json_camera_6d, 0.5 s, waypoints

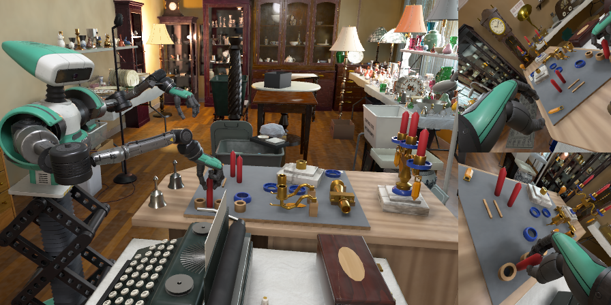R -67 115 1235, 0 95 32, 89 -14 43, 16, tips 15 31 124, 23 62 125, 6 60 125, -10 41 58, -21 40 52. L -180 -166 1580, 24 94 23, -92 15 36, 41, tips 15 -19 125, 24 -74 126, 6 -75 125, -10 -40 66, -22 -39 60. Base. Camera 609, 0 -95 -32
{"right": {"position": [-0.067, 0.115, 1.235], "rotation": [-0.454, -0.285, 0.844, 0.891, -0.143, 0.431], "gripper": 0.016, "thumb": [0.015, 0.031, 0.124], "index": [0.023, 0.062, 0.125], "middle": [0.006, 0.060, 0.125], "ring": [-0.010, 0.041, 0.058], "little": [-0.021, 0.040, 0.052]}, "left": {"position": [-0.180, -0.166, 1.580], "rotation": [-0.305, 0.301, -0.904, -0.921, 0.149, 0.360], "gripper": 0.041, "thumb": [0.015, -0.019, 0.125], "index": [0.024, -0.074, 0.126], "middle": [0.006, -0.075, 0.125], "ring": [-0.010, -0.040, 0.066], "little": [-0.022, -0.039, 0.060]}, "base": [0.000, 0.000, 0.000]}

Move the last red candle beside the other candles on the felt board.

{"right": {"position": [-0.058, 0.067, 1.234], "rotation": [-0.431, -0.288, 0.855, 0.903, -0.138, 0.408], "gripper": 0.001, "thumb": [0.016, 0.044, 0.120], "index": [0.022, 0.055, 0.123], "middle": [0.006, 0.054, 0.122], "ring": [-0.010, 0.043, 0.056], "little": [-0.021, 0.041, 0.051]}, "left": {"position": [-0.180, -0.166, 1.580], "rotation": [-0.304, 0.301, -0.904, -0.921, 0.149, 0.360], "gripper": 0.041, "thumb": [0.016, -0.019, 0.125], "index": [0.024, -0.074, 0.126], "middle": [0.006, -0.075, 0.125], "ring": [-0.010, -0.041, 0.066], "little": [-0.021, -0.039, 0.060]}, "base": [0.000, 0.000, 0.000]}
